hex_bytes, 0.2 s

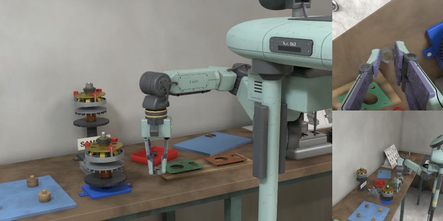R -38 508 1547, 0 100 0, -100 0 7, 21. Base. Camera 1377, -1 21 98, 100 3 0

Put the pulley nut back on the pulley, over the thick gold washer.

8138A459380E7F3542EAA800800800
